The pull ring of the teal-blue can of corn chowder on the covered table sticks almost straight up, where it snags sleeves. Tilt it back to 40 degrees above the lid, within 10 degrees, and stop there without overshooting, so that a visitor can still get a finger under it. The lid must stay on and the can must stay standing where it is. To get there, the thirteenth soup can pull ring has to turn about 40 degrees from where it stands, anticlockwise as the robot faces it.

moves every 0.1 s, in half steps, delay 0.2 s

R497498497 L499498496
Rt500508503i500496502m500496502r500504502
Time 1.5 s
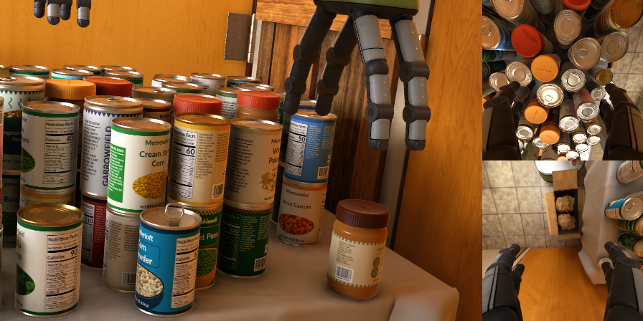C513 R522521393500600500459500591126t518426647i518574647m482574647r482426647e469477340 L434507474500600500541500409126t518574647i518426647m482426647r482574647e396471412

R499498496t500537510i500481507m500481507r500519507
Rt500569507i500458510m500458510r500542510
Rt500592489i500446508m500446508r500554508
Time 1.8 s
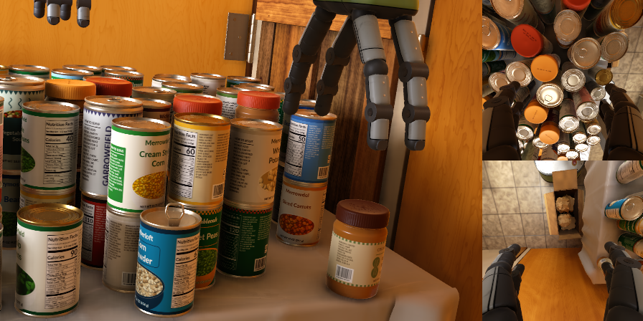C513 R522521393500600500459500591126t518427647i518573647m482573647r482427647e469477340 L434507474500600500541500409126t518574647i518426647m482426647r482574647e396471412

Rt500579476i500450502m500450502r500550502
Rt500547478i500469499m500469499r500531499
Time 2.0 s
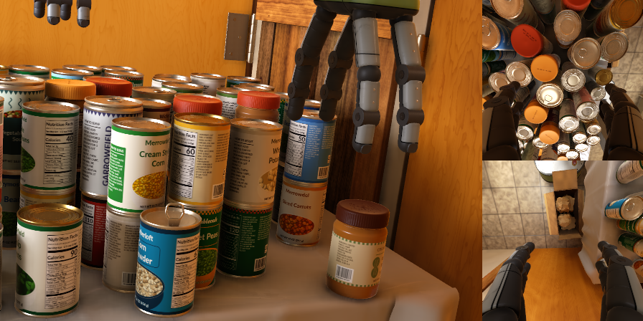C513 R522521393500600500459500591082t518460656i518558653m482558653r482442653e469477340 L434507474500600500541500409126t518574647i518426647m482426647r482574647e396471412

Rt500521486i500491499m500489499r500511499
Rt499517487i500483498m500498499r500502499
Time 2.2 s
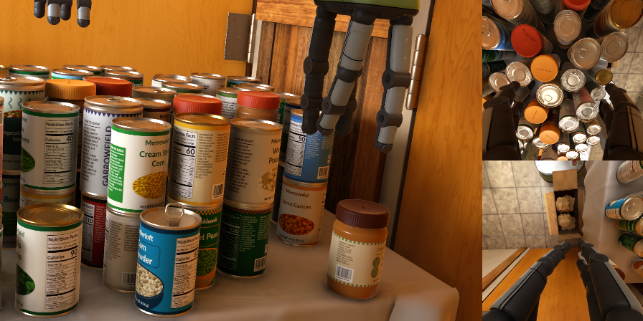C513 R522521393500600500459500591000t518517646i518527658m482525657r482475657e469477340 L434507474500600500541500409126t518574647i518426647m482426647r482574647e396471412

Rt495506494i500472489m500496492r500504492
Rt488488501i500475473m500494475r500506475
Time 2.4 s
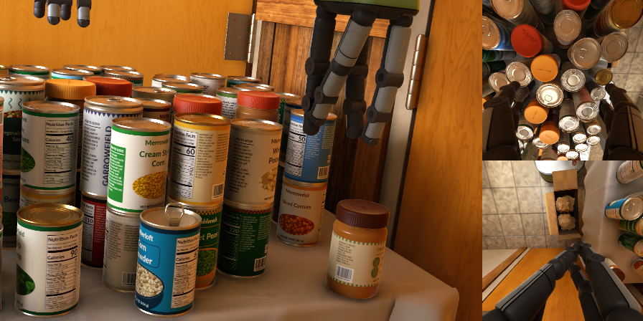C513 R522521393500600500459500591000t518522645i518531658m482512656r482488656e469477340 L434507474500600500541500409126t518574647i518426647m482426647r482574647e396471412

Rt484478503i500480457m500499458r500501458
Rt486479502i500487459m500504463r500496463
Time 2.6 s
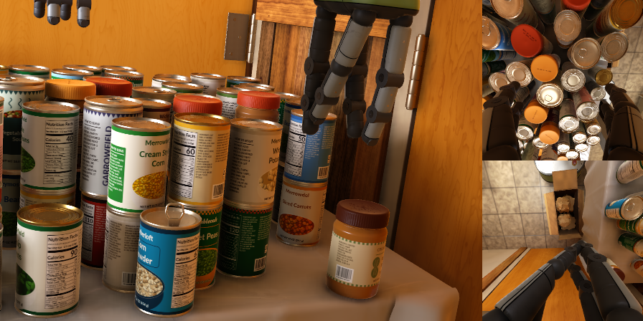C513 R522521393500600500459500591000t517521644i518530657m482510654r482490654e469477340 L434507474500600500541500409126t518574647i518426647m482426647r482574647e396471412

Rt494488500m500505474r500495474
Rt497495499i500504489m500500489r500500489
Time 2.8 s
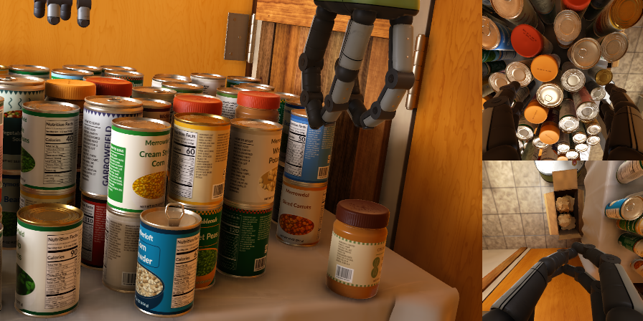C513 R522521393500600500459500591000t507512645i518516640m482506635r482494635e469477340 L434507474500600500541500409126t518574647i518426647m482426647r482574647e396471412

Ri500502495m500502496r500498496
Rt499499500
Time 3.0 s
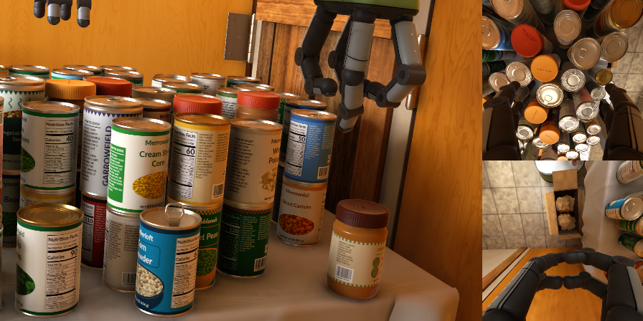C513 R522521393500600500459500591000t501500646i518510614m482509613r482491613e469477340 L434507474500600500541500409126t518574647i518426647m482426647r482574647e396471412

R490500502503496497500i500500498m500502499r500498499
R480502511504490493500t500501501
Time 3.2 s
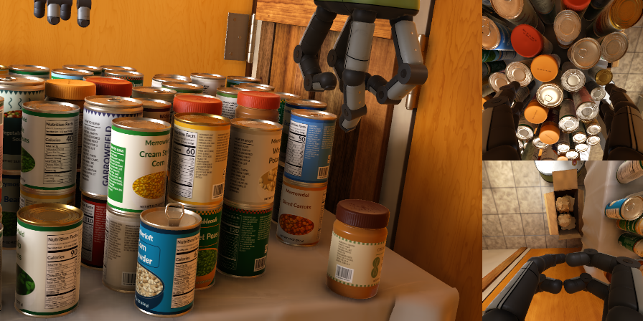C513 R522521393500600500459500591000t500498646i518512611m482509609r482491609e469477340 L434507474500600500541500409126t518574647i518426647m482426647r482574647e396471412

R468508520507482488500t500498502
R458512529510476483500t500501501i500499499
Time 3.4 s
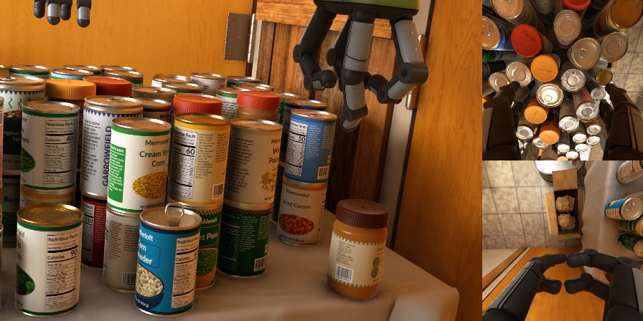C513 R522521393500600501459500591000t500498646i518512609m482511609r482489609e468478340 L434507474500600500541500409126t518574647i518426647m482426647r482574647e396471412

R451518533514472480500
R449520536513472478500
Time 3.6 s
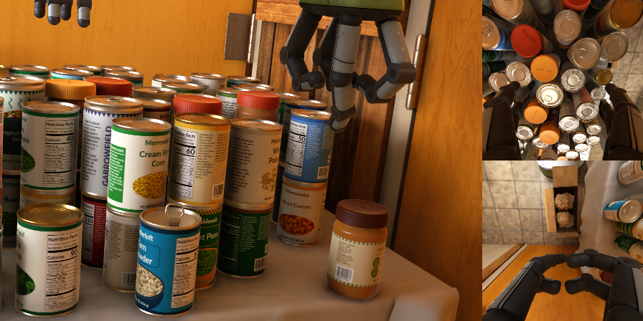C513 R519521396504600503453500588000t500499647i518512609m482511608r482489608e465481340 L434507474500600500541500409126t518574647i518426647m482426647r482574647e396471412

R451522535513472478500
R455522534514470480500
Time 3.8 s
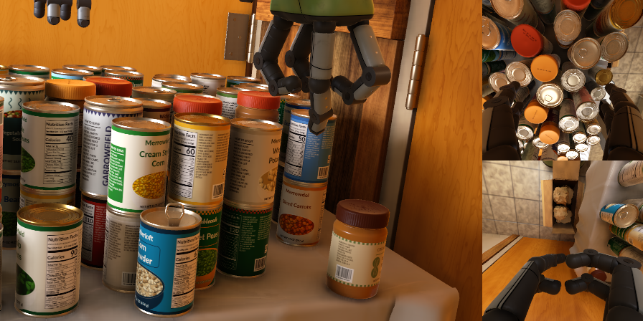C513 R514523399511599508445499583000t500499647i518512608m482511608r482489608e460487339 L434507474500600500541500409126t518574647i518426647m482426647r482574647e396471412

R455526534514470480500
R455526534515470480500
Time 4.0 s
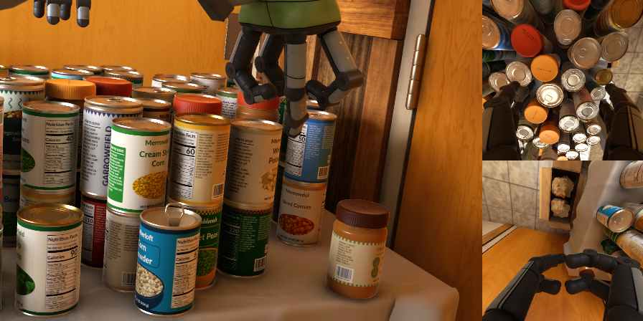C513 R510526404518597514437500577000t500499647i518511608m482511608r482489608e454492338 L434507474500600500541500409126t518574647i518426647m482426647r482574647e396471412

R455528532515472480500
R456530532514472480500
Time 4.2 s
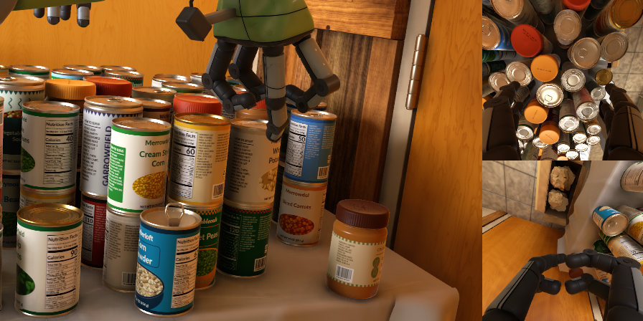C513 R505528408523595521428502570000t500499647i518511608m482511608r482489608e450497336 L434507474500600500541500409126t518574647i518426647m482426647r482574647e396471412

R456532532513472478500
R456532532513470478500
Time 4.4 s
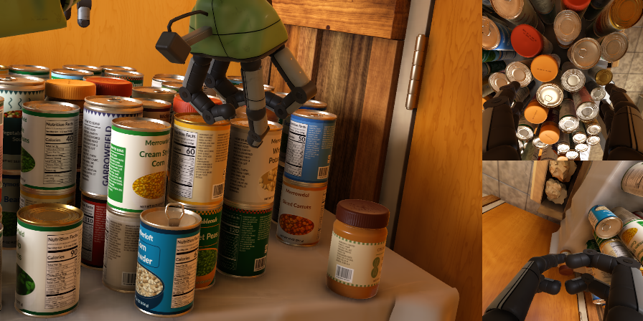C513 R501531412527592528422504562000t500499647i518511608m482511608r482489608e445502333 L434507474500600500541500409126t518574647i518426647m482426647r482574647e396471412

R458534531515470480500
R460534529515472480500
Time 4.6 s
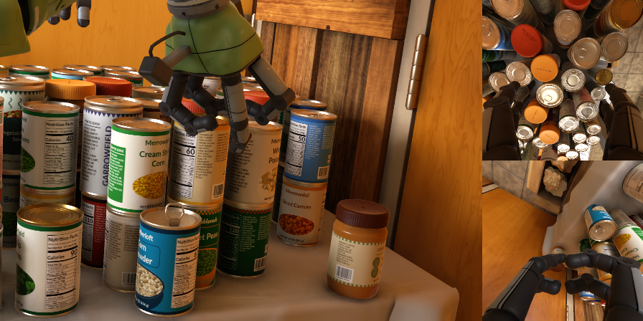C513 R497535415531589535416508554000t500499647i518511608m482511608r482489608e441506331 L434507474500600500541500409126t518574647i518426647m482426647r482574647e396471412

R461536526514472480500
R463534526512474481500
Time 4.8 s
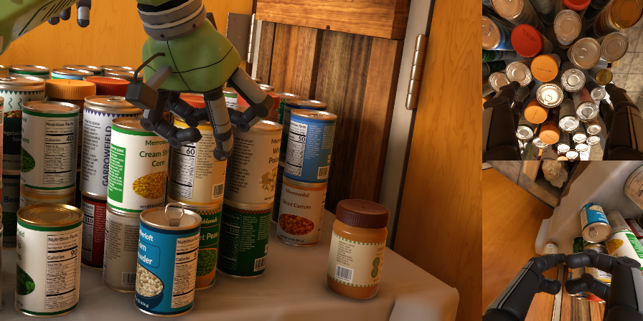C513 R492538419533584542412512545000t500499647i518511608m482511608r482489608e437509328 L434507474500600500541500409126t518574647i518426647m482426647r482574647e396471412

R470528522511478485500
R477522514510484489500
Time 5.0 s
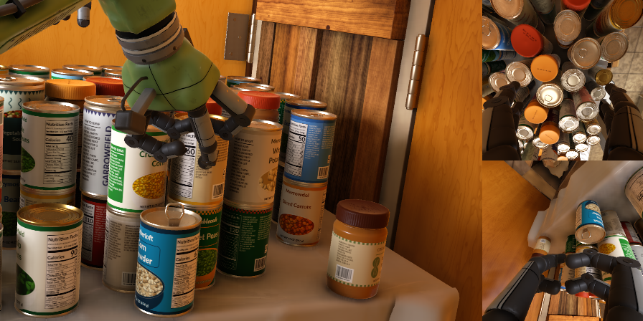C513 R488542423534580549409516537000t500499647i518511608m482511608r482489608e434512325 L434507474500600500541500409126t518574647i518426647m482426647r482574647e396471412

R485512508506490492500
R492506502503494495500
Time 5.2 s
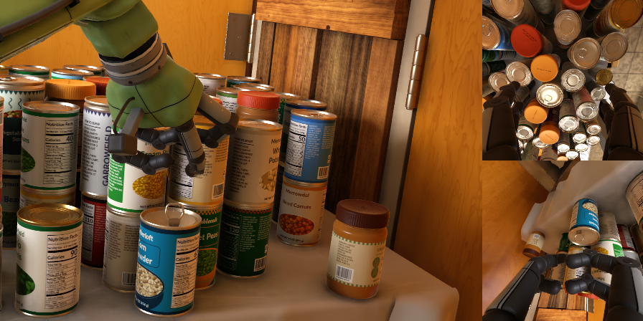C513 R485545425535576555407521530000t500500647i518511608m482511608r482489608e432514322 L434507474500600500541500409126t518574647i518426647m482426647r482574647e396471412

R498502500
hold
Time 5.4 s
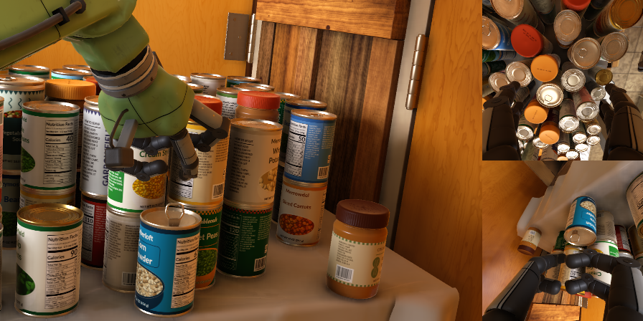C513 R484546427535574558406523527000t500500647i518511608m482511608r482489608e431515321 L434507474500600500541500409126t518574647i518426647m482426647r482574647e396471412

hold
hold
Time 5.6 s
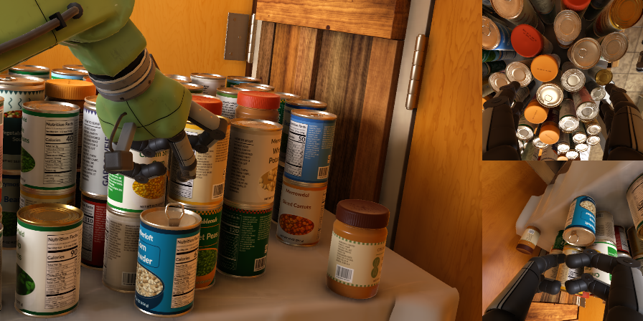C513 R483547427534573559406523526000t500500647i518511608m482511608r482489608e431515321 L434507474500600500541500409126t518574647i518426647m482426647r482574647e396471412

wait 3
R499496494
hold
hold
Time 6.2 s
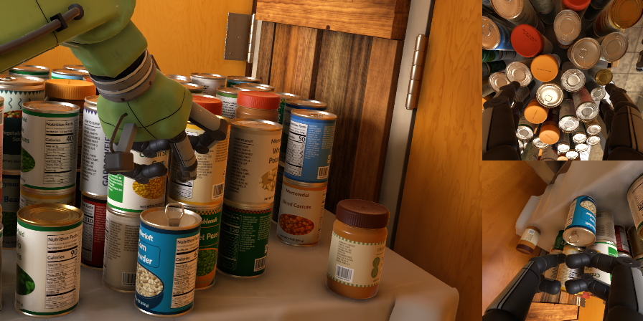C513 R483547427534573559406523526000t500500647i518511608m482511608r482489608e431515321 L434507474500600500541500409126t518574647i518426647m482426647r482574647e396471412

hold
R492522494
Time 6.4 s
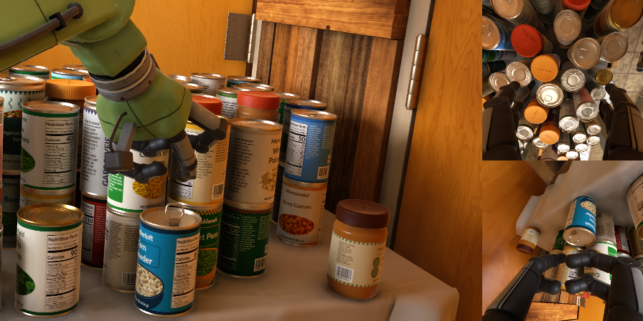C513 R483547427534573559406523526000t500500647i518511608m482511608r482489608e431515320 L434507474500600500541500409126t518574647i518426647m482426647r482574647e396471412

R487542491
R485544500
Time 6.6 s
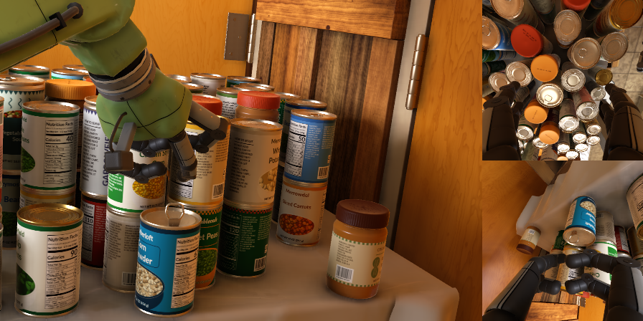C513 R483547427534573559406523526000t500500647i518511608m482511608r482489608e431515320 L434507474500600500541500409126t518574647i518426647m482426647r482574647e396471412

R488526511
R491514515
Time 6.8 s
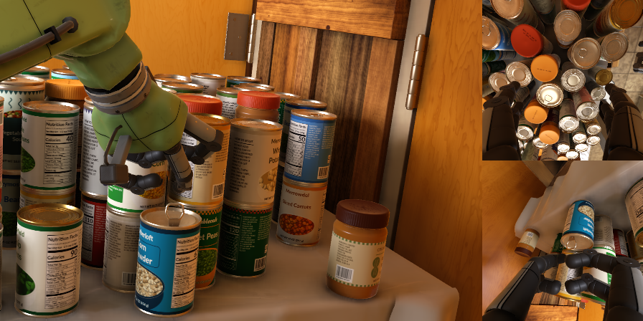C513 R482551426534573558406523526000t500500647i518511608m482511608r482489608e430516319 L434508474500600500541500409126t518574647i518426647m482426647r482574647e396471412

R493506514
R495504512
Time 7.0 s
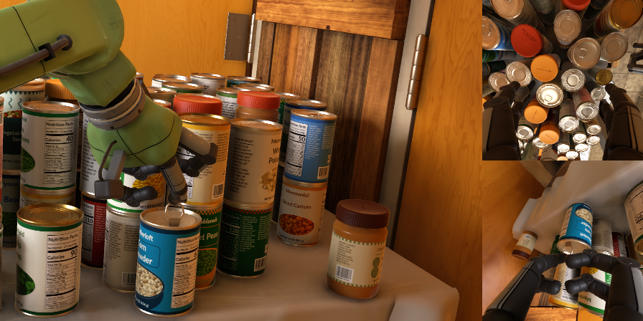C513 R481554427534573559406523526000t500500647i518511608m482511608r482489608e430516320 L434507474500600500541500409126t518574647i518426647m482426647r482574647e396471412

R496502509
R498500507
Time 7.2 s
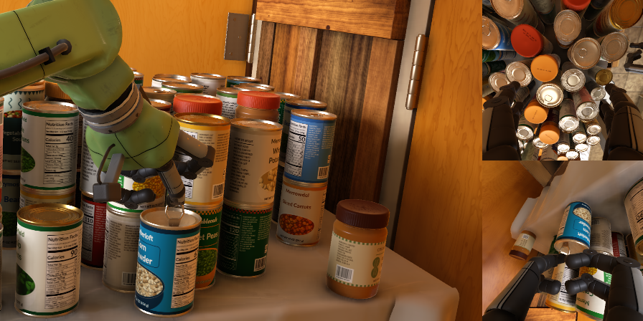C513 R480555429534573559406523526000t500500647i518511608m482511608r482489608e430516321 L434507474500600500541500409126t518574647i518426647m482426647r482574647e396471412

R497502505
R495504505
